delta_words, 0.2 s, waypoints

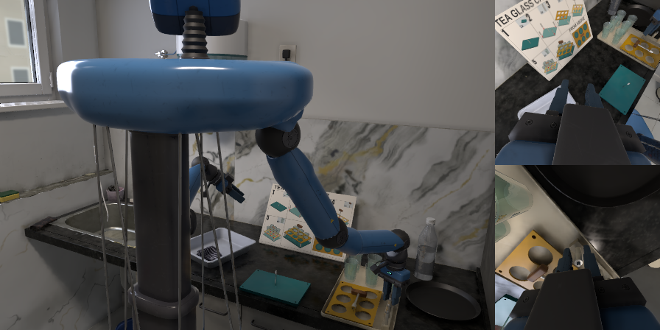R 523 766 1207, 0 100 0, 55 0 -83, 24. L -19 516 1555, 74 65 16, 9 13 -99, 35. Base. Camera 810, 0 23 97, 100 -2 0

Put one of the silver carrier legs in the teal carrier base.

R right 0 tipaway 0 close 24 L right 0 B500500500
